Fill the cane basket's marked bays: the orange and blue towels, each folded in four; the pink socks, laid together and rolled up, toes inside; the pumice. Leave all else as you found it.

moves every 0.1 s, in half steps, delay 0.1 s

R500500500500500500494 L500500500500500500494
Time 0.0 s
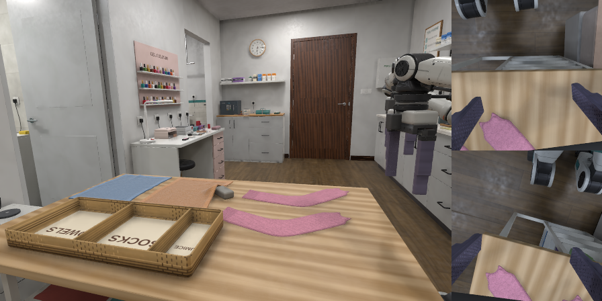C511 R644545467500600500484500401128e680491532 L607552403500600500484500401128e623501332

R496502499500506500500 L500500500500494500500
R490502494500516500484 L500500500500484500484
R481504489500528500500 L500500500500472500500
R473508485500540500488 L501500498500460500488
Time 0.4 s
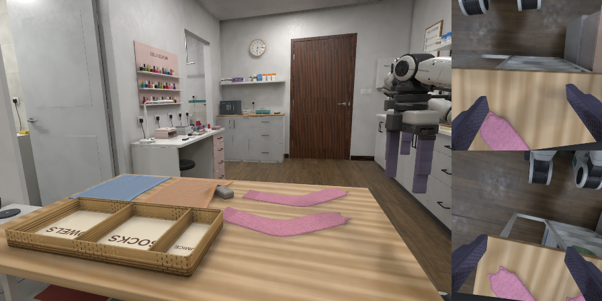C511 R643545466500600500475500403112e679490531 L607552403500600500492500400112e623501332

R470508483500548500500 L503500500500452500500
R469508481500552500489e484482479 L502500501500448500489
R467508483500552500500 L500500500500448500500
R467508483500554500489 L501500498500446500489
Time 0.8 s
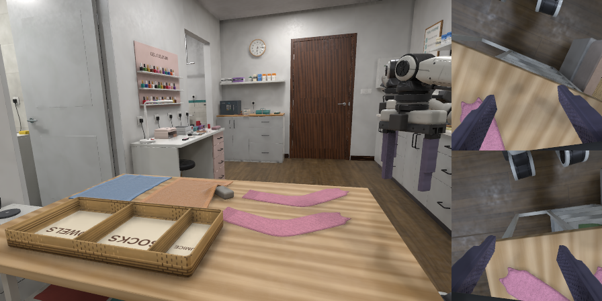C511 R636547463501600500442501419089e675488527 L607552403500600500529500404089e623500331

R469508481499554502500 L501500498500446500500
R470508483500552503489 L503500500500446500489
R469508484502552501500 L502500501500446500500e505486497
R467508483500554500488 L500500500500448500488
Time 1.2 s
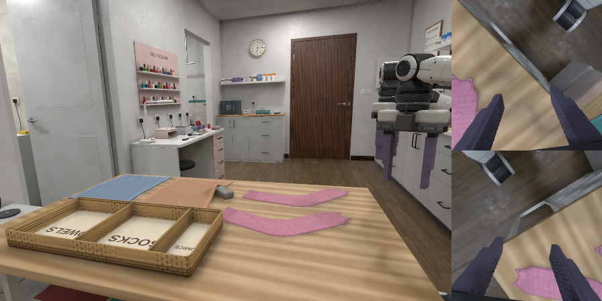C511 R629549459500600500414500449067e671485522 L608552403500600500565500424067e624498331

R467508483499554502500e487486476 L501500498500448500500
R467508483499554502490e488486474 L503502500500446500490
R469508481499552502500e486488473 L502500501502448501500
R470508483500548500495 L500500500502452501495
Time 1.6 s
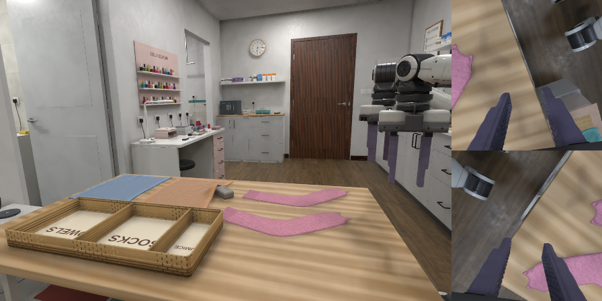C511 R622550455500600500401500488045e667482516 L608552403500600500590500457045e625496331

R476506485500538500500 L501500498500460500500
R482506490500528500500 L503500500501470498500
R488504495499516502500 L502500501500484500500
R494502498499506502500 L500500500500494500500
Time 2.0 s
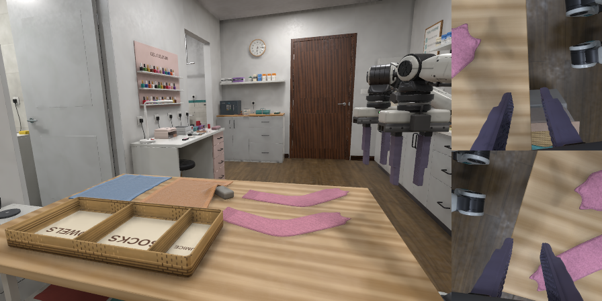C511 R617552452501600500401501515040e664481511 L608552403500600500598500483040e626495330

hold
hold
hold
B500500496
B500500489
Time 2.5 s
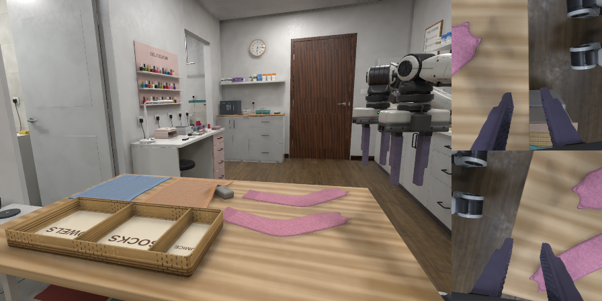C511 R616552452500600500401500516040e664481511 L608552403500600500599500484040e626495330

B500500481
B500500474
R502500501 B500500467
L499500502 B500500460
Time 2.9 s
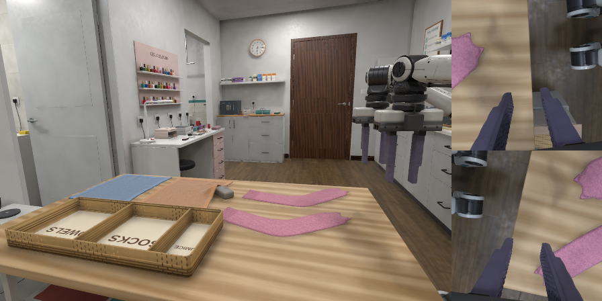C511 R619552457500600500402500521040e669481514 L608552409500600500598500479040e622495335

B500500454
B500500448
L502500501 B500500443
R502500501 B500500438
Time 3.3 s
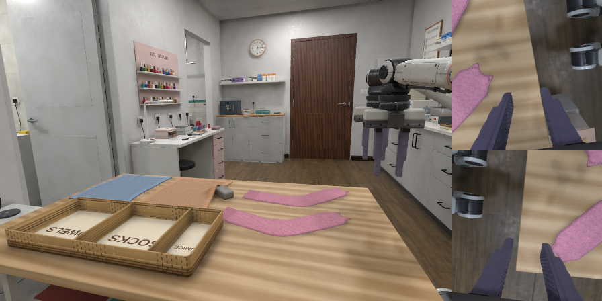C511 R627552471500600499406500535040e684481519 L609552424500600500594500465040e612495349

B500500433
B500500428
L500500500500502500500 B500500425
R500500500501502498500 B500500423
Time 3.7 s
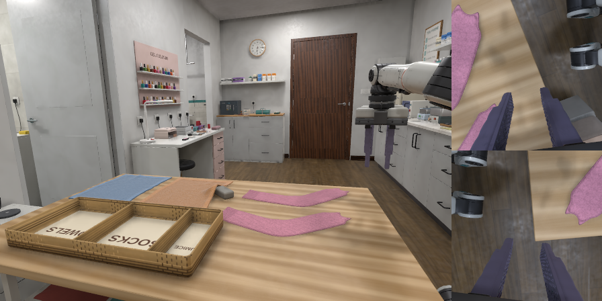C511 R642552488500600499415500553040e708481524 L615552446500600500585500447040e602495372

B500500421
R500498500500500500500 B500500419
B500500418
B500500418
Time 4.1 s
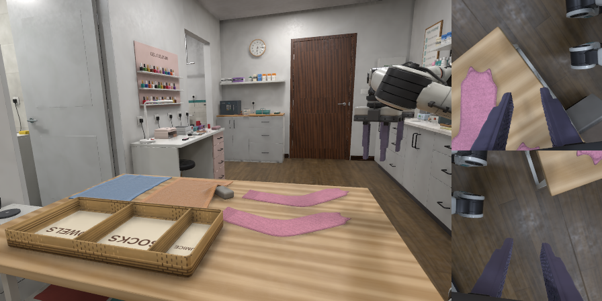C511 R663552504500600500431500573040e736481522 L627552470500600500568500427040e597495401

L500500500 B500500418
B500500420
B500500422
B500500424
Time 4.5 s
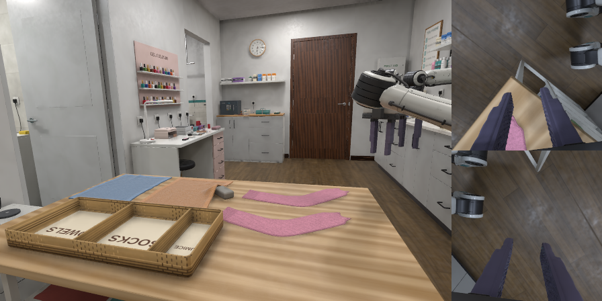C511 R689552515500600500452500588040e764481514 L645552490500600500548500412040e599495432

B500500427
B500500431
B500500435
B500500439
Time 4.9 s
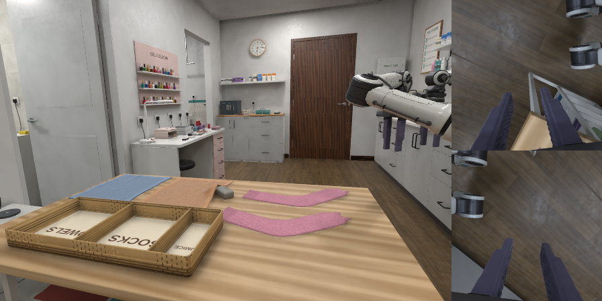C511 R713552518500600500473500596040e787481501 L665552505500600500527500404040e607495458

B500500445
B500500451
B500500457
B500500464
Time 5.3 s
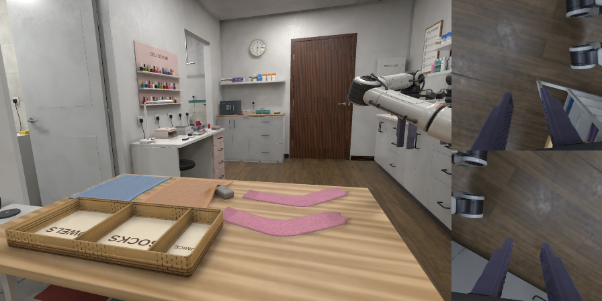C511 R732552517500600500490500599040e802481487 L683552512500600500510500400040e618495476

L497500500 B500500471
R497500500 B500500477
L498500499500498500500 B500500484
B500500492
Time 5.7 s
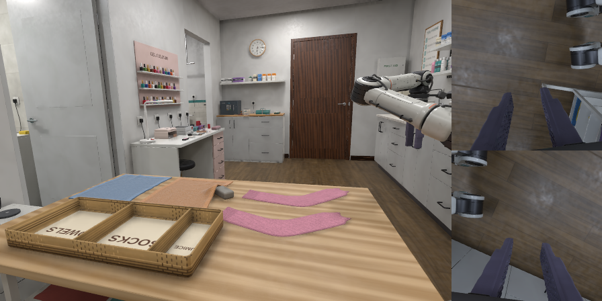C511 R743552515500600500499500600040e808481479 L692552515500600500500500400040e624495485

B502500498
B509500500
R499502502 B520500500
B531500500
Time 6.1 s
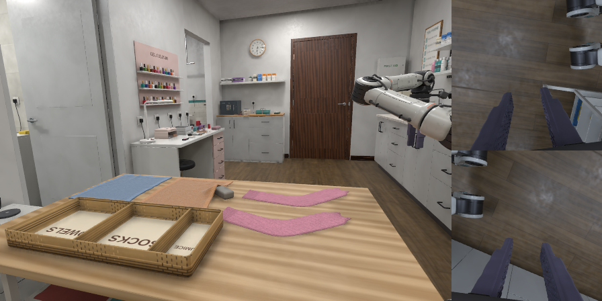C511 R744551516500600500501500600040e809481479 L694552516500600500500500400040e625495488

B540500500
B548500500
B554500500
B560500499
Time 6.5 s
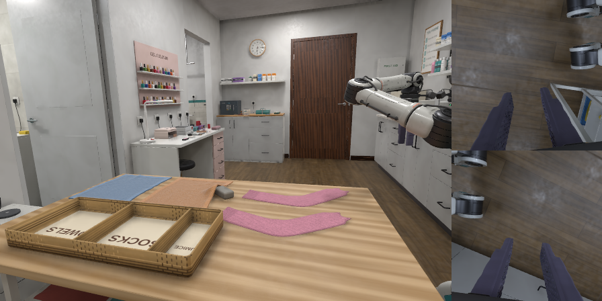C511 R744552533499600500501500600040e809481496 L694552533500600500500500400040e625495505

B563500499
B565500500
B566500500
B565500500
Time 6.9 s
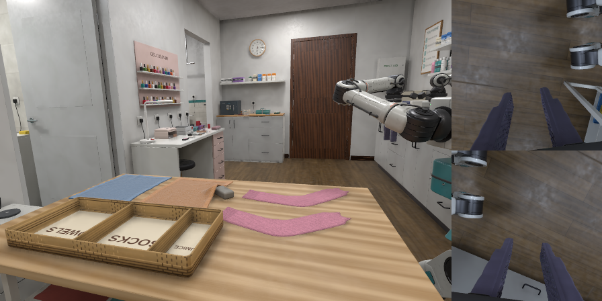C511 R744552561500600500501500600040e810481524 L694552561500600500499500400040e626495533

B561500500
B556500499
B551500499
B544500500
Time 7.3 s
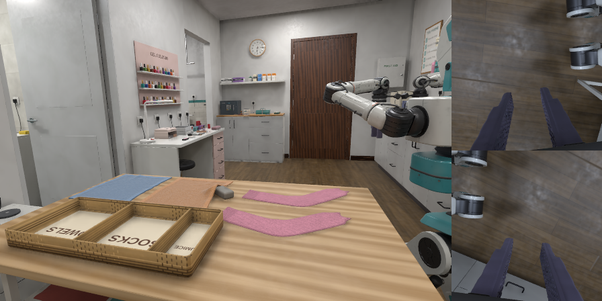C511 R744552588500600500501500600040e810481551 L695552589500600500499500400040e626495560

B535500500
B525500500
B515500500
hold
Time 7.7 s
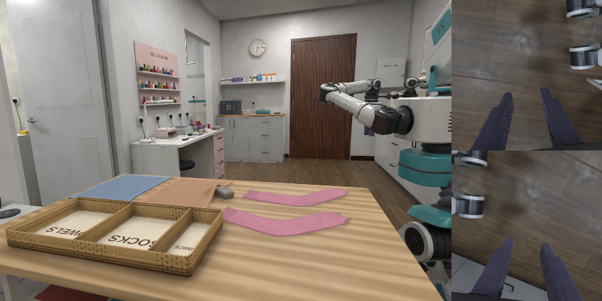C511 R745552605500600499501501600040e810481567 L695552605500600500499500400040e626495577

B503500504
B506500512
B511500520
L497502503 B516500528
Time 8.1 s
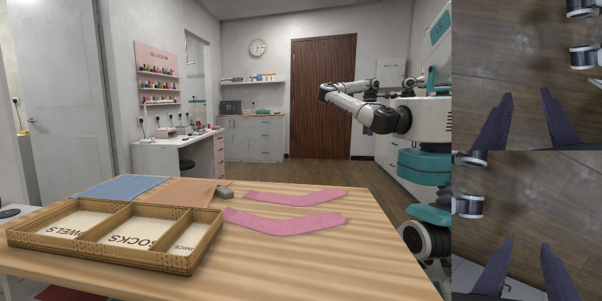C511 R743552607499600500500500600040e809481571 L693552607500600500501500400040e625495578

L497500500 B521501535
R499500502 B525501542
B529501548
R498500499500498500500 B532501554
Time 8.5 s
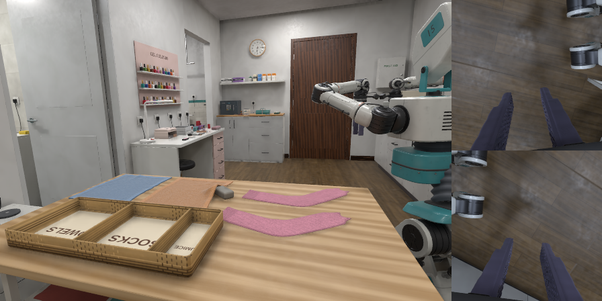C511 R731552618500600500489500599040e800481589 L681552613500600500511500401040e617495576

B535502560
B538503566
R499500502 B540503570
L498500499 B542503573
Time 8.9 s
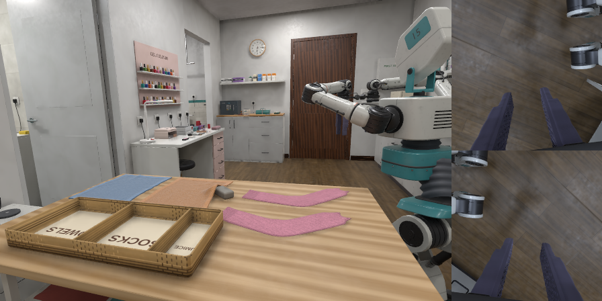C511 R708552634500600500470500596040e781481618 L660552619500600500529500404040e603495572

L498500499 B544503576
R498500499 B545503579
B546503580
B547504581
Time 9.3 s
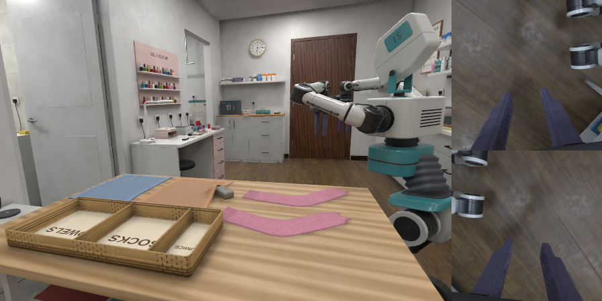C511 R675552648500600500449500586040e750481649 L632552622500600500551500414040e587495562

B547504581
B546504581
R500500500 B545503579
B544503577
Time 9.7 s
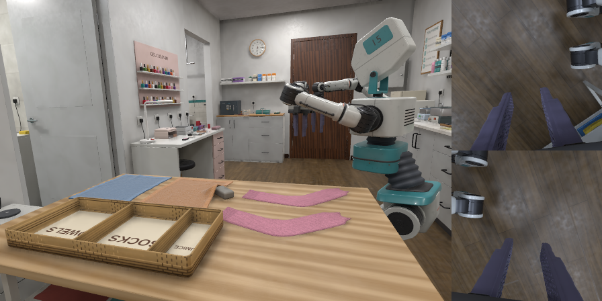C511 R637552653500600499429500570040e709481673 L601552617500600500571500429040e573495548

B543503574
B541503570
B538502565
B535502561
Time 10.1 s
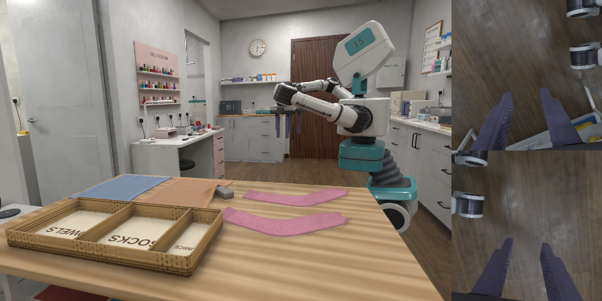C511 R602552649500600500415500552040e667481686 L575552607500600500585500447040e564495533

B531502556
B528501549
L502500501 B524501542
R502500501 B521500536
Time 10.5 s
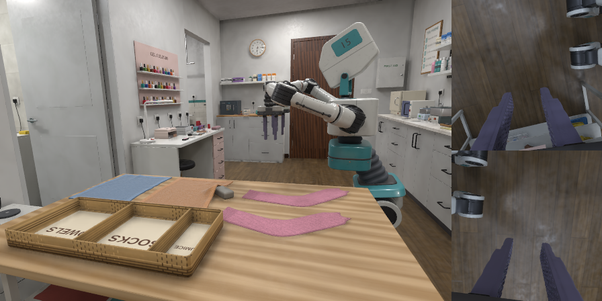C511 R576552641500600500407500537040e635481688 L558552594500600500593500463040e560495520

B517500529
B512500521
R502498501 B507500513
R503498503 L502498501
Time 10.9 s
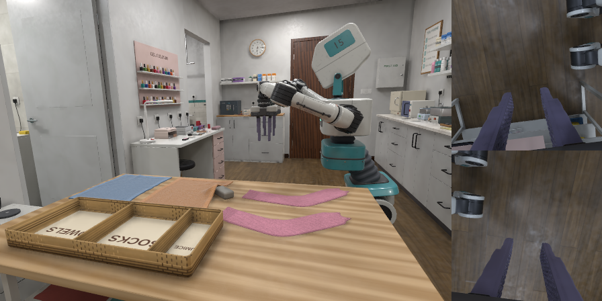C511 R564552635500600500404501528040e618481688 L549552587500600500596500472040e558495513

hold
hold
hold
hold
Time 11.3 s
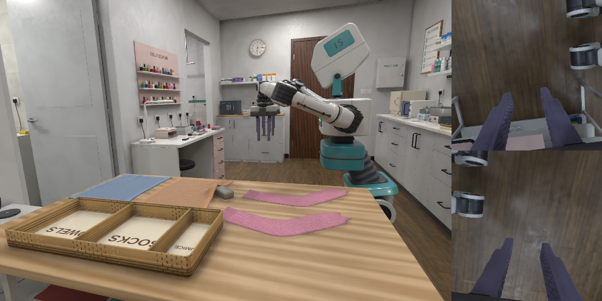C511 R563552635500600500404500527040e616481688 L549552587500600500596500473040e558495513

B502500500
B507500500
B515500500
B524500500
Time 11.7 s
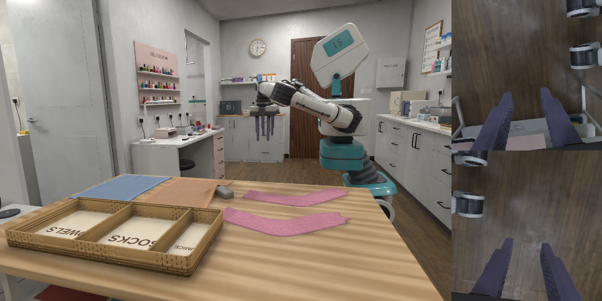C511 R561552635500600500404500527040e615481688 L547552587500600500596500473040e557495513

B532500499
B539500499
B546500499
B552500499
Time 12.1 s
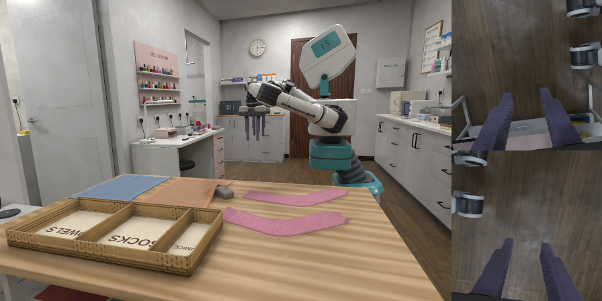C511 R547552640500600500404500527040e603481692 L533552592500600500596500472040e544495517

B557500499
B562500499
B565500499
B567500499
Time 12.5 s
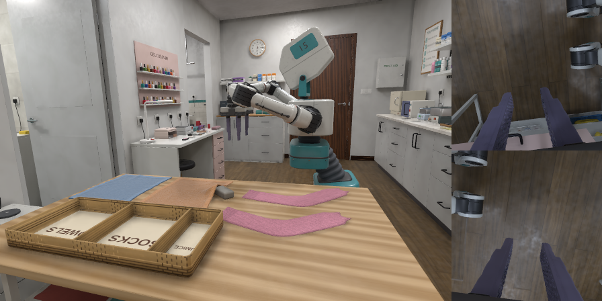C511 R522552648500600500404500528040e579481699 L508552600500600500596500472040e520495525

B568500499
B569500499
B569500499
B567500499
